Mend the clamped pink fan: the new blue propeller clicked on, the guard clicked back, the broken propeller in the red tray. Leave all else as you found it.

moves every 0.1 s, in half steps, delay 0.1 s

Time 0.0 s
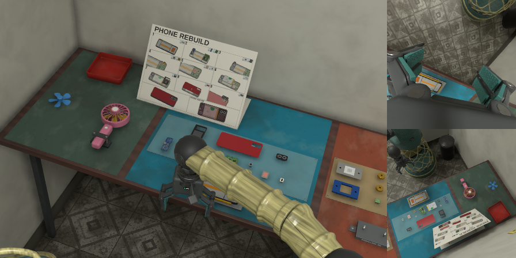C544 R515800477499600500401499514112e591729384

hold
B503500501
B509500505
B519500509
B528500514
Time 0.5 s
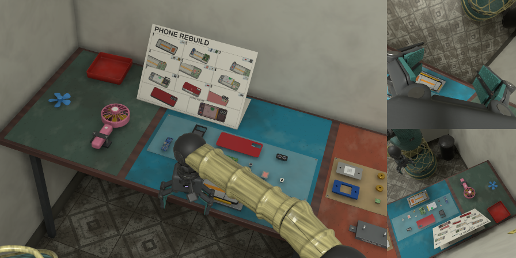C544 R514800480499600500401499513112e591729387

R500502504 B537501518
B545501523
B552501524
R498500502 B558501527
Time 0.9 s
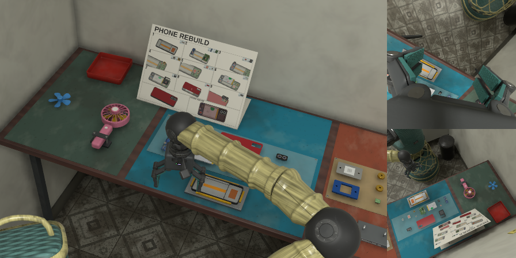C544 R509800498499600500400499508112e590729410

B563502531
B567502533
B569502532
B570502532
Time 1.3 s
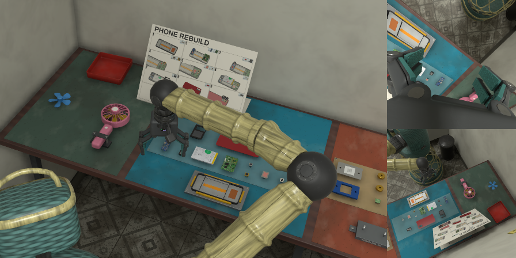C544 R495800536499600500400499498112e585729451

B569502533
B566502532
B563502530
R498498498 B558502528
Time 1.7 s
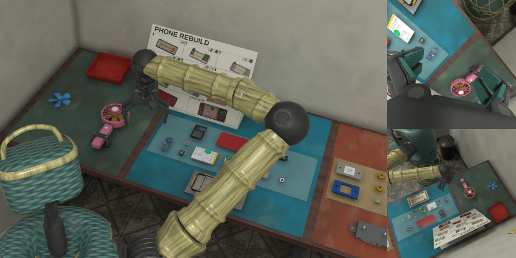C544 R478800570499600499401499488112e576729494

B552501525
B545501521
B537501518
R500498496 B529501514
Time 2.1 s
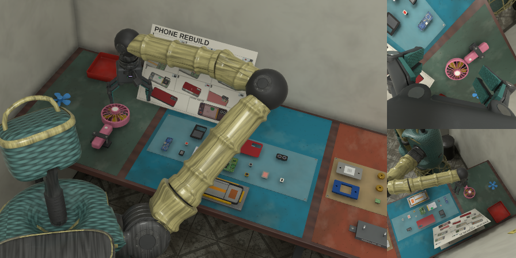C544 R463800593499600499402499481112e566729527

B519500508
R502498496 B509500503
hold
hold
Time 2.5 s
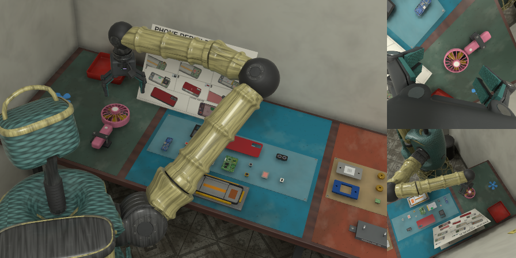C544 R459800601499600499402499479112e562729539

hold
hold
hold
R485512510500500498460
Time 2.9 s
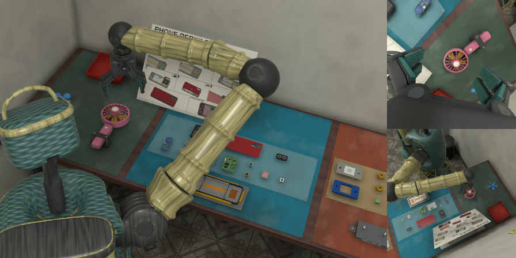C544 R459800600499600499402499479112e562729540

R470526521500500498460
R459534530500500498460
R461534528500500500470
R470528521
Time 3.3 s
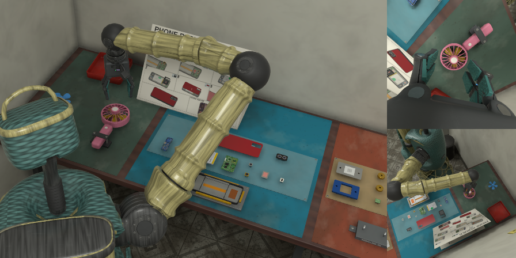C544 R452805605501600499402500479065e556727544

R478518516e482504520
R489506507502500500500e493504511
hold
hold
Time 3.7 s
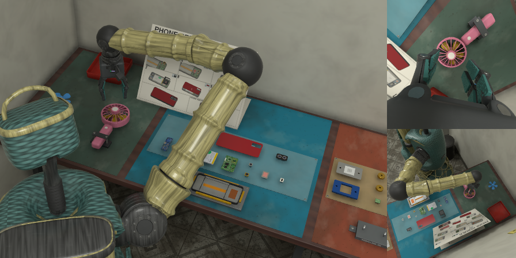C544 R449809608501600500402500479062e551728549

hold
R500522502500500500488
R500542502
R500556502
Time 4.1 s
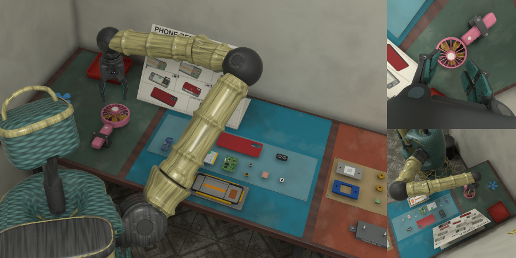C544 R449812608500600500402500479051e551728549

R500556502e502520518
R500550500
R500540500
R500528500
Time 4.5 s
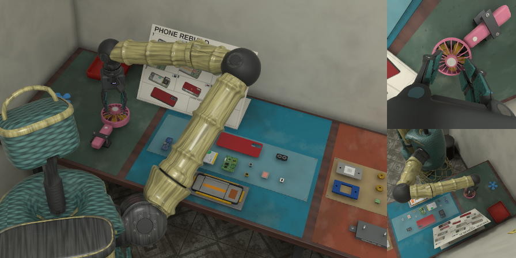C544 R449824608500600499402500479050e550731553

R500522498
hold
R498504500
hold
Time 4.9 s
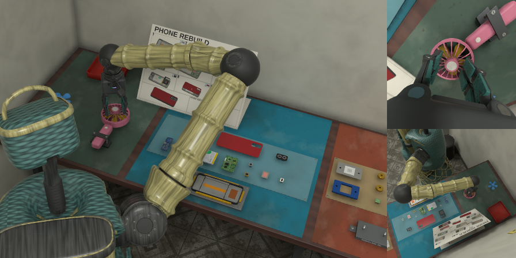C544 R449827608500600500402500479050e550732554

R498500500500500500460
R500500500500500500460
R500498498500500500460
R500498498500500500471
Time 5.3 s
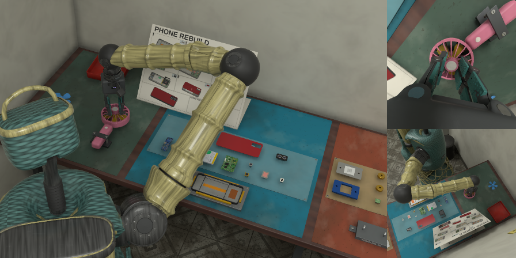C544 R449827608500600500402500479027e550732555

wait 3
R498498498
hold
hold
R498490498
R498480498
R498468498e507498493
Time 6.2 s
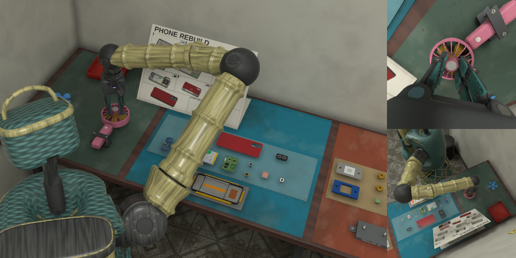C544 R449827608501600500402500479027e550732554

R498456498
R500470500
R500476502
R500484500
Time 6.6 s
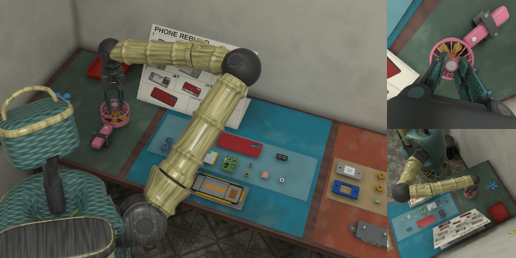C544 R449821608500600500402500479027e550731552

R500494498
hold
hold
R472498503
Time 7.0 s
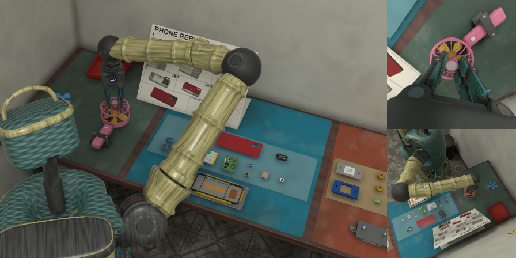C544 R449819608500600500402500479027e550730552

R439498507e447486526
R408500512e421482540
R396500515e409482542
R392508514e403486542
